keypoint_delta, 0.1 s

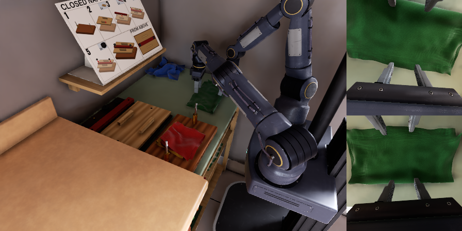R 262 632 1039, -15 99 8, 37 -2 93, 47. L 142 644 1082, 1 100 -2, -34 -1 -94, 50. Base. Camera 680, 1 61 79, 100 -1 0

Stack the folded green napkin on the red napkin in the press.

R501503490491499499506501503 L502503505495500503507499498
